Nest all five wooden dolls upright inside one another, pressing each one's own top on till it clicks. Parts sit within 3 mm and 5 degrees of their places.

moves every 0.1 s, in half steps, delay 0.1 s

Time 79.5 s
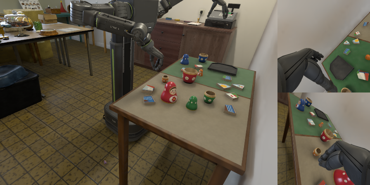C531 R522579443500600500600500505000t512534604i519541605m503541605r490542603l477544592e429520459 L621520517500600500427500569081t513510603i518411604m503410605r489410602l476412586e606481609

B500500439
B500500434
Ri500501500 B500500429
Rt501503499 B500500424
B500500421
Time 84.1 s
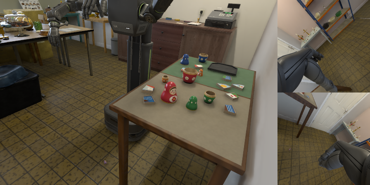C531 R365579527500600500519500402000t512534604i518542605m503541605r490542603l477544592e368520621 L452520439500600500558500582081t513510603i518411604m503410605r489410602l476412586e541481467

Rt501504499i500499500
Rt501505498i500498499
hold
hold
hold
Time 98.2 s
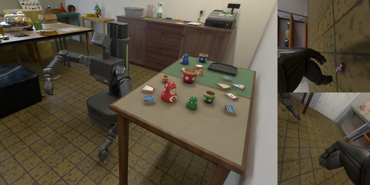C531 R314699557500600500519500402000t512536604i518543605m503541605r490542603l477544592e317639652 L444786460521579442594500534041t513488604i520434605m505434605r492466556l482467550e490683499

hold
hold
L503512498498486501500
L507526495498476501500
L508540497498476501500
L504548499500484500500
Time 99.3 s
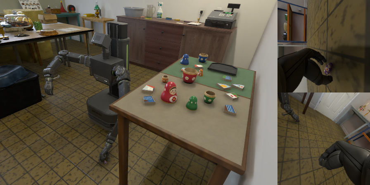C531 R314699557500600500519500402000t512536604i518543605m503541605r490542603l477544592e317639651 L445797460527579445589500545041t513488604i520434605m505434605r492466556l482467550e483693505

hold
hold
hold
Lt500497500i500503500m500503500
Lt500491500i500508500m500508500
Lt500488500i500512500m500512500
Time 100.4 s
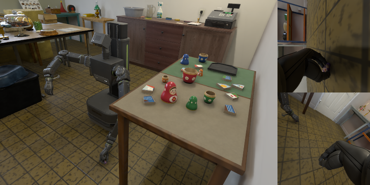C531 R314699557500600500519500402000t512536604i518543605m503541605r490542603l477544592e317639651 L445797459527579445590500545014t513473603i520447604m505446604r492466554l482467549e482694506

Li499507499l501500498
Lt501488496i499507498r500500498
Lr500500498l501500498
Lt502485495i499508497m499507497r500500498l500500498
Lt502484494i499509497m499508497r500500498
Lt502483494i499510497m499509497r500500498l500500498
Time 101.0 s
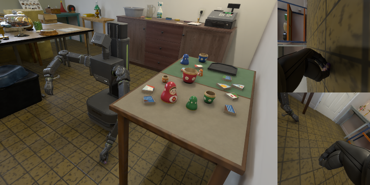C531 R314699557500600500519500402000t512536604i518543605m503541605r490542603l477544592e317639651 L445797460527579445590500545012t513472603i520447605m505447604r492467551l482467546e482694506

Lr500500498
L500498500r500499498l500499498
L500486500
L500470500e515474480
L500456500e524462471
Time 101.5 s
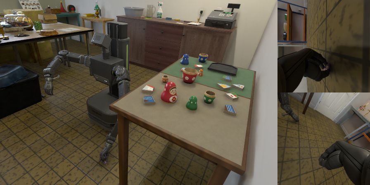C531 R314699557500600500519500402000t512536604i518543605m503541605r490542603l477544592e317639651 L445795460527579445590500544000t513464601i519453604m505452603r492466548l482466543e484692504

Rt500503499 L502448499t501496499i500502499m500502499r499499499l500499499e527458469
L500444500t499513505i501495502m501494503r500501505l500501505
L500446500i501495502
L500462500r500501505
Lr500500503
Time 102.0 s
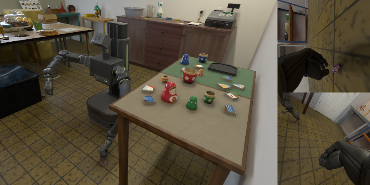C531 R314699557500600500519500402000t512536604i518543605m503541605r490542603l477544592e317639652 L445786459527579445590500545010t513472604i520449605m505449605r492467553l482467548e489684499

L500492500t500501500l500500501
Lr500500502l500500501
Ll500500501
L502502499t500504500i500496500m500496500l500500501
Rt501504499 L506510491500502500500t500509500i500491500m500491500
L507522485500506500500t500512500i500488500m500488500
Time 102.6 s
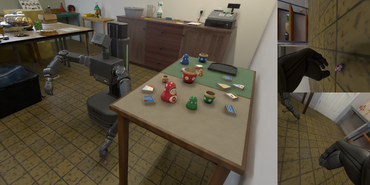C531 R314699557500600500519500402000t512535604i518543605m503541605r490542603l477544592e317639652 L445785459527579445590500545015t513474604i520447605m506447605r492467555l482467549e490684499

L509532484500508500500
L505538489500508500500
L504540495500508500500
L502542499500508500500
L501542502500508500500
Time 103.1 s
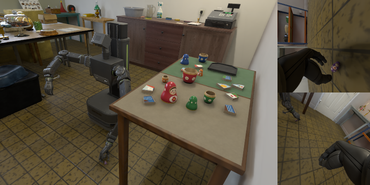C531 R314699557500600500519500402000t512536604i518543605m503542605r490542603l477544592e317639652 L446792457525579444592500540036t512485604i520436605m506436605r492467555l482467550e486689502

L501538502500506500500
L500526500500504500500
hold
L500504500
hold
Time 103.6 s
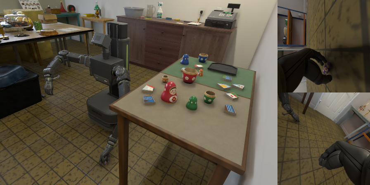C531 R314699557500600500519500402000t512536604i518543605m503542605r490542603l477544592e317639652 L446797457523579443593500537036t512485604i520437605m506436605r492467555l482467550e483693505

hold
L500502500
L500504500
L500508500
L503510500
L500500500
L503498500
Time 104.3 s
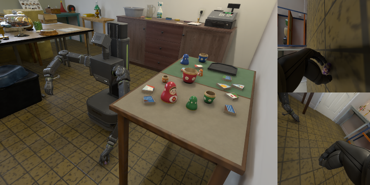C531 R314699558500600500519500402000t512536604i518543605m503542605r490542603l477544592e317639651 L446798457522579443593501537036t512485604i519438605m506436605r492467555l482467550e483694506

Li501498501
hold
Li501498500
Li501498500
L500498500499500498500
L500488500489500495500
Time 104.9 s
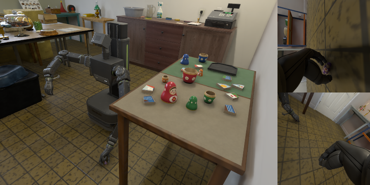C531 R314699557500600500519500402000t512536604i518543605m503542605r490542603l477544592e317639651 L446797457523579443593500537036t512485604i520436605m506436605r492467555l482467550e483693505

L500476500479500491500
L501468502472500488500i501500500
L501466502469500487500i500501500
L501474502
L503484500487500495500i499501500
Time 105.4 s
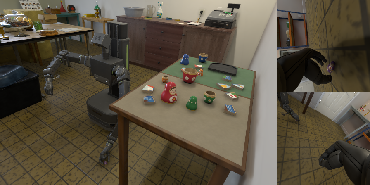C531 R314699557500600500519500402000t512536604i518543605m503542605r490542603l477544592e317639652 L447793457527568432593500537037t512485604i521436605m506436605r492467555l482467550e485693505

hold
L500498500
hold
hold
hold
Lt500502501i499496501m499504499
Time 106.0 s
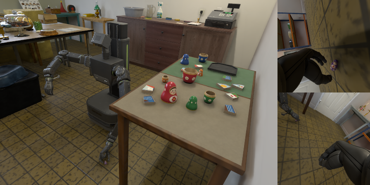C531 R314699557500600500519500402000t512536604i518543605m503542605r490542603l477544592e317639652 L447791457528565430593500537037t512485604i520436605m506436605r492467555l482467550e485693505

Lt500510501i497488501m499517489
Lt500519500i496480500m499523476
Lt500522498i495479497m500522463
Lt500517498i495486497
Lm501505484
Lm500502494
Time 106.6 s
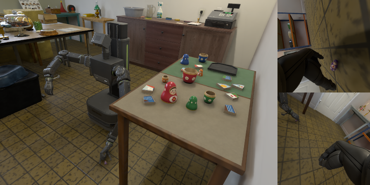C531 R314699557500600500519500402000t512536604i518543605m503542605r490542603l477544592e317639652 L447791457528565430593500537058t512509604i514413605m505463568r492467555l482467550e485693505

Lm500500496
L500500500t500498501i500503501
L500508500t500492501i500509501
L500516500t500487501i500511501
L500522500i500511501
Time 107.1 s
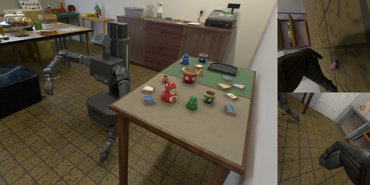C531 R314699557500600500519500402000t512536604i518543605m503542605r490542603l477544592e317639652 L447792457528565430593500537054t512507604i513417605m505463563r492467555l482467550e484694506

L500526500i500512500
L498526501t500496499i500512500
L500526500t500497498i500510499
L500520503t500492500i500505500
L500510500t500489500i500505500
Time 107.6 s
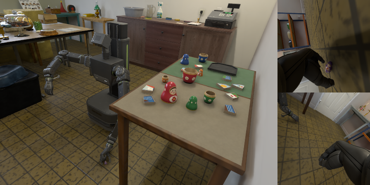C531 R314699557500600500519500402000t512536604i518543605m503542605r490542603l477544592e317639652 L447797457528565430593500537034t512495604i513434605m505463563r492467555l482467550e480698510

Lt500493500i500501500
Li500507499m500500499
Li500502500
Lt500499500i500500501
Lt501491499i501506499m500500499r500499499
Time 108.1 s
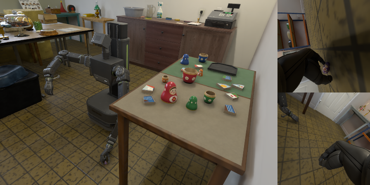C531 R314699557500600500519500402000t512536604i518543605m503542605r490542603l477544592e317639652 L447798457528565430593500537023t513487605i513438605m505463562r492467555l482467550e480698510

Lt500498500i500502500m500500501r500499500
L500500500t500493500i500505500m500500501
L500502500t499491500r500500501
Lt500491500i500504500
Lt500496500i500505500
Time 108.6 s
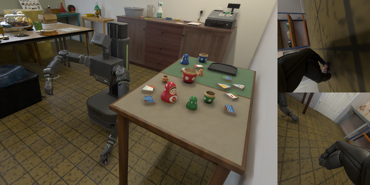C531 R314699557500600500519500402000t512536604i518543605m503542605r490542603l477544592e317639652 L447798457528565430593500537010t512476604i513443605m505464563r492466555l482467550e479699510

Lt500497500i500505500
Lt500497499i500504499m500500499
Lt501492498i501507498m500500498r500500498l501500498
Lt501491497i501507497m500500497
L500496500t501490497i501508497r500500497
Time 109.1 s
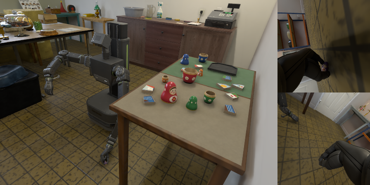C531 R314699557500600500519500402000t512536604i518543605m503542605r490542603l477544592e317639652 L447798457528565430593500537001t513470603i514450604m505464561r492466554l482467548e479699510

L500486500i500506498m500500497l500500498
L500470500t500499500i500501500m500500497r500500498
L500452500r500500498l500500498
L500438500m500500497r500500498l500500498e541448457
L502430499r500500498
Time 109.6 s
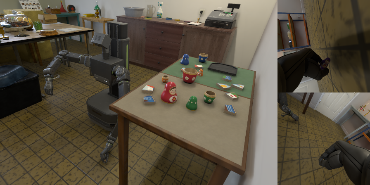C531 R314699557500600500519500402000t512536604i518543605m503542605r490542603l477544592e317639652 L447792457528565430593500537000t513467602i514453603m505463557r492466551l482467546e484694506

L500430500t500499500i500501500l500499499
L500448500t499506502i499495502m500500507r500500505l500500505
L500470500t499503501i499496501m500500507
Lt499506502i499496502m500501504r500501503l501502503
Lm500500502r500500502l500500501
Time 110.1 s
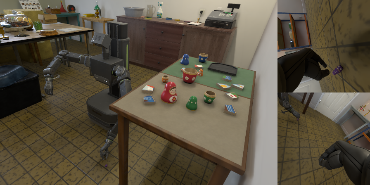C531 R314699557500600500519500402000t512536604i518543605m503542605r490542603l477544592e317639651 L447783457528565430593500537002t513470604i513449605m505464561r492466555l482467550e490687501

hold
hold
Lm500499501l500500501
hold
hold
